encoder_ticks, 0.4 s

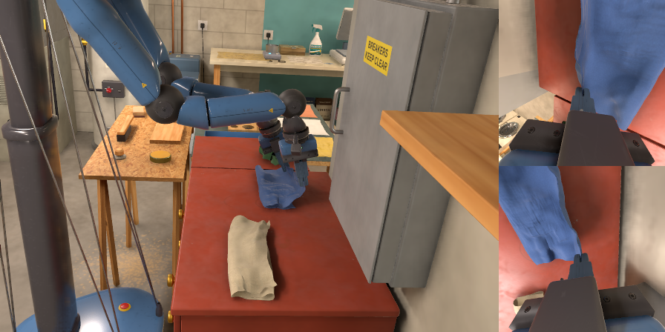R joints -4 30 69 -1 -84 -87, 665 -176 1004, 24 0 -97, 97 2 24, 2. L joints -22 26 64 -10 -67 -66, 647 21 959, 42 0 -91, -91 1 -42, 2. Torso joints 844. Base. Camera 418 -1292 1530, 8 91 -40, 100 -6 6
2000,2387,2829,2038,1087,1055,2,1793,2346,2775,1934,1285,1296,2,844,0,0,2048

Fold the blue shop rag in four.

1997,2340,2930,2035,1032,1068,0,1791,2331,2878,1954,1157,1277,0,844,0,0,2048
